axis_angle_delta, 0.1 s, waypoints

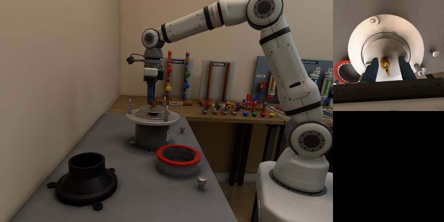R 603 -19 1006, 0 1 -100, 28 -96 -1, 42. Camera 269 748 1175, 32 -91 -25, -94 -34 6

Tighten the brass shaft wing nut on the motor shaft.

position: -1.5 0.5 -0.8; rotation: 0.17 -0.75 -0.64 0.3
